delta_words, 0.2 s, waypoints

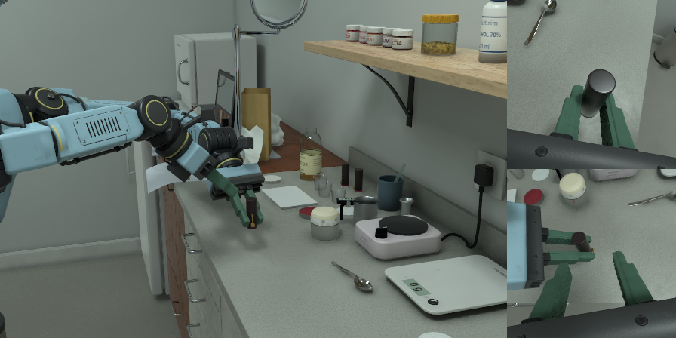R -60 355 1076, 64 71 30, 43 0 -90, 47. L -11 439 1117, 36 59 -72, -90 0 -44, 20. Camera 517, 0 29 96, 100 2 0

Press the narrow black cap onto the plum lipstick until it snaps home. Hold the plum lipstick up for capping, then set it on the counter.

R left 28 up 10 near 17 cw 6 open 13 L right 11 down 3 away 36 ccw 8 close 20
